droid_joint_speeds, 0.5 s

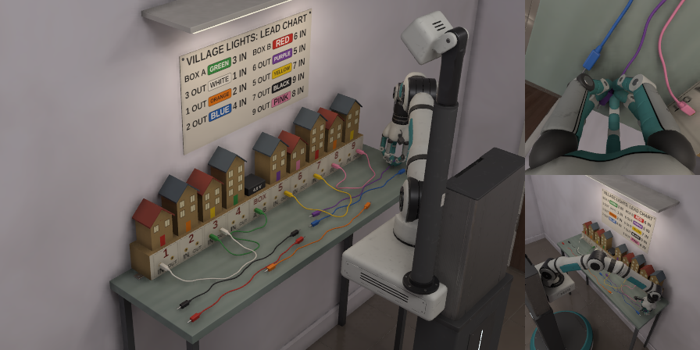R joints 52 57 62 5 67 -38, 483 -518 879, 0 12 -99, 96 -29 -4, 11, tips 0 -13 145, 12 -4 144, 6 9 143, -7 16 146, -13 -8 146. Torso joints 666. Base. Camera -800 1597 2229, 58 -64 -50, -74 -67 1

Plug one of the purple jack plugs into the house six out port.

[0.00, -0.08, 0.01, 0.00, 0.08, 0.01, 0.90, 0.000, 0.000, 0.000, 0.000, 0.000, 0.000, 0.000, 0.000, 0.000, -0.001, -0.006, -0.001, -0.002, 0.005, 0.002, 0.000, 0.000, 0.000, 0.000]
